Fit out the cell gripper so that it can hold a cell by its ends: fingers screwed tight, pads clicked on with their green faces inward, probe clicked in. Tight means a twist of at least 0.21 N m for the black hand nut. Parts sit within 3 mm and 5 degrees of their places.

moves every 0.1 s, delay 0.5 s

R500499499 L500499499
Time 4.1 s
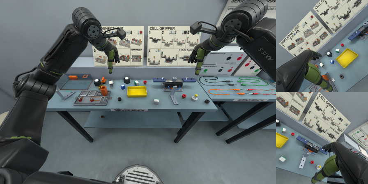C544 R571554352500600499516501599096t515488623i521606624m504606625r487607622l472604602e612541278 L469557364500600500485500401096t515512623i521394624m504394625r487393622l472396602e409553312

hold
Li501500500r500511501l500502501
Li502500500m501500500r500542494l502524507
Li502500500m502500500r502563467l506554496
Lr503550448l507561468
Ll505538455
Ll501510465
Ll500499487
Lt500499500i500501500m500501500r500499495l500499494
L496500499t500488501i500515501m500512500
L491502498500501500500
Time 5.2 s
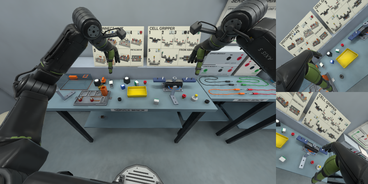C544 R571554352500600499516500599096t515488623i521606624m504606625r487607622l472604602e612541278 L469557364500600500485501401096t515512623i523394624m506394625r490460574l479463576e409553312

L481506498500502500500t500486501i501513500m500512500
L469510499500502500500t500488500i501511500m500512500
L458514500500503500500t500487500i500512500m500512500
L450517500500504500500t500488500i500512500m500512500
L445519499500505500500t500489500i500512500m500512500
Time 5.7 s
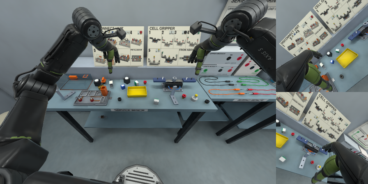C544 R571554352500600499516500599096t515488623i521606624m504606625r487607622l472604602e612541278 L467557363500600500484500401082t515503624i523407625m506403625r490460566l478461560e408554311

L444519499500505499500t500490500i500505500m500512500
L445519500500504499500t500492500i500505500m500505500
L445519500500504500500t500498500m500504500
L446519499500505501500i500501500
L446519499500505500500t500495499i499504499m500505499r500500499l500499499
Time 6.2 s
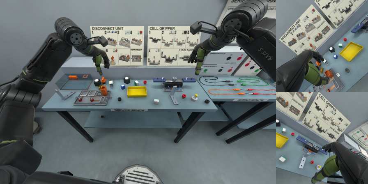C544 R571553352500600500516500599096t515488623i521606624m504606625r487607622l472604602e612541278 L447565364500600500479500402050t515486624i524423625m506420625r490460566l478461560e391559298

L445519500500504500500t500499500i500501500m500501500r500501500
L445519499500504500500t500494499i500503500m500503499r500500499e488492477
L445519499501505500500t500501500i500498500m501498500r500500501l501500501e491492482
L445519499501505501500e495497490
L446519500500504501500i500498500e500504498
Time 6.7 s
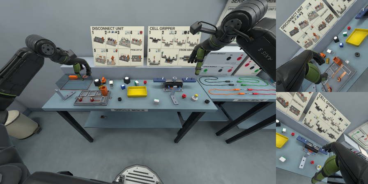C544 R571553352500600500516500599096t515488623i521606624m504606625r487607622l472604602e612541278 L417576365500600500470500405034t515479624i524429625m506429625r490460566l478461560e378560279

L446519500500504501500e503507505
L451517499500504501500e504504510
L458514499500504501500r500500499
L469509499500503501500
L481506499
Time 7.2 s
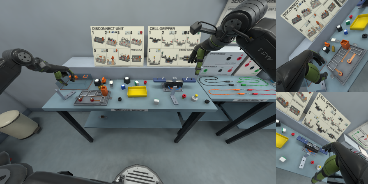C544 R571553352500600500516500599096t515488623i521606624m504606625r487607622l472604602e613541278 L387587366500600500461500408031t515476624i523430625m507430625r490460567l479461560e374558272

L491502499500501501500
R501499498
L500499498
hold
hold
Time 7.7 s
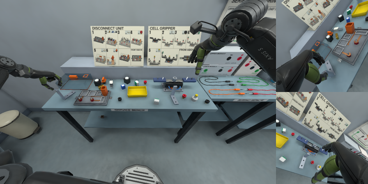C544 R571553352500600499516500599096t515488623i521606624m504606625r487607622l472604602e613541278 L364596366501600500456500410032t515477624i524430625m507429625r490460566l479461560e377560278

hold
hold
L502497498
hold
hold
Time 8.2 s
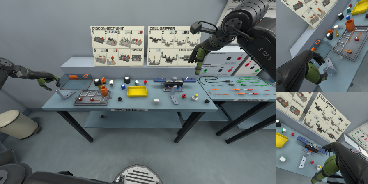C544 R571553352500600499516500599096t515488623i521606624m504606625r487607622l472604602e613541278 L362596366500600500455500411032t515477624i524430625m507429625r490460566l479461560e377560278

L501498498
hold
L501499499t500496500i500504500m500504500
L500502500
L499506500t500499500i500501500m500501500
L499513500501500499500t500494499i500502499m499502499l500500499
L499519500t500499500i500501500m500501500
L500521500t501493498i500504499m500504499r500500499
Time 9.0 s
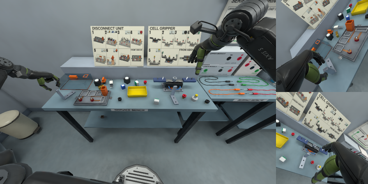C544 R571553352500600499516500599096t515488623i521606624m504606625r487607622l472604602e613541278 L362596366500600500455500411028t515475624i524432625m507431625r490460566l479461560e377560278

L501519499t501486496i499508499m500507498r500500497l500500497
L501512498t500503501i500498501m500499501r500500501l500500501
L501506498t500499500i500500501m500501500r499500500l500501500
Lt499509503i501496501m500496502r500500502l500500502
L501499499m500498501
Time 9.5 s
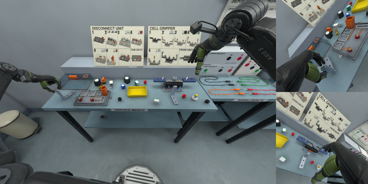C544 R571553352500600499516500599096t515488623i521606624m504606625r487607622l472604602e613541278 L361604367501600500455501411021t515470623i524434625m506434625r490460566l479461559e378563278

Lt500499501i500505500m500503501
Lt500494500i500505500m500505500
Li500506500m500506500
Lt500495500m500506500
Lt500496500i500500499m500506500
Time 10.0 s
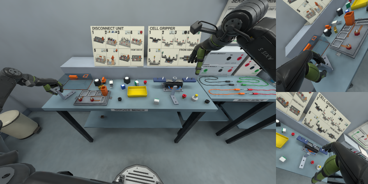C544 R571553352500600499516500599096t515488623i521606624m504606625r487607622l472604602e613541278 L361609367501600501455501411022t515471624i524434625m506434625r490460566l479461559e378565278

Lt500496499i499503499m500502499
Lt501486495i498508498m499506496r500499498l500500498
Lt502477490i498512496m499511494r500500497
Lt503474488i498513495m499513493l501500497
Li498514495r500500497
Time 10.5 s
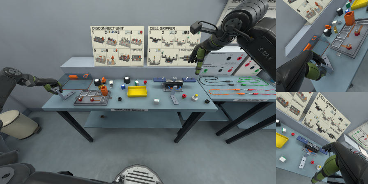C544 R571553352500600499516500599096t515488623i521606624m504606625r487607622l472604602e613541278 L361608367501600501455501411010t515465625i524440625m507441626r490460566l479461560e378565278

Lt503475489i498513495m499513494r500500497l501499498
L501494499r500500497l500500498
L501489499r500500497l500500498
L501483499
L501478499r500499497l500499498
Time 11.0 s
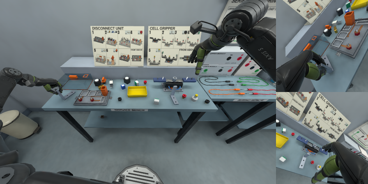C544 R571553352500600499516500599096t515488623i521606624m504606625r487607622l472604602e613541278 L361609367501600501455501411006t515463624i524442625m506442625r490460563l479461557e378565278

L502480498
L502486498
L501492499r499499499l500499498
hold
hold
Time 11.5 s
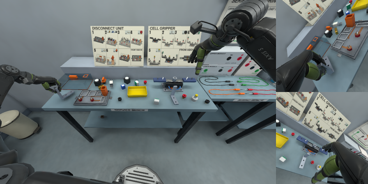C544 R571553352500600499516500599096t515488623i521606624m504606625r487607622l472604602e613541278 L361602367501600501455501411006t515463624i524442625m506442625r491459558l479460553e378563278

Lr500499499
L502497498
L504492498500502500500
L507486499500505500500
L513474500501510500500
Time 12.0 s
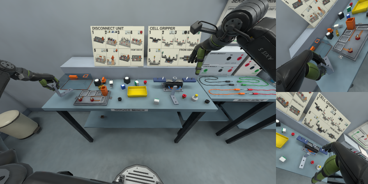C544 R571553352500600499516500599096t515488623i521606624m504606625r487607622l472604602e613541278 L361599367501600500455501411006t515463624i524442625m506442626r490458557l478458551e378562279

L519463500501515499500
L525454500501520499500
L530452499500522499500
L538458499500523499500
L545469500500524499500
L552482500500524499500
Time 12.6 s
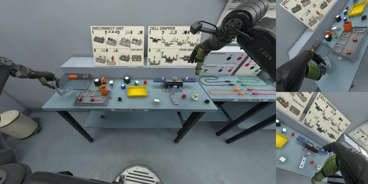C544 R571553352500600499516500599096t515488623i521606624m504606625r487607622l472604602e613541278 L365592367501600501445501416006t515463624i524442625m506442626r490458556l478458551e380559283

L557492500500524498500i497514494r500499499e512501513
L560498500500523498500e514506515
L562499500500523498500e518507518
L563501500499524498500
L561500500499524498500
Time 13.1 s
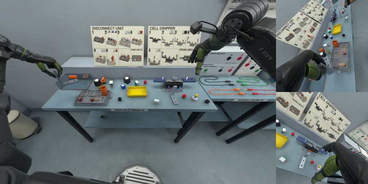C544 R571553352500600499516500599096t515488623i521606624m504606625r487607622l472604602e613541278 L385572367503600501415503447006t515463624i524442625m506442626r490458556l478458551e387553294

L554500500499520498500e524499519
L546499499500517498500e520496516
L531498499500512499500e517496512
L519498498500507499500e512498509
L509498498500503499500e506498505
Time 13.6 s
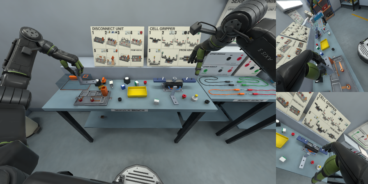C544 R571554352500600499516500599096t515488623i521606624m504606625r487607622l472604602e613541278 L417572367505600498401505489006t515463624i524442625m506442626r490457556l478458551e398556303

hold
L500498499
hold
hold
B502496501
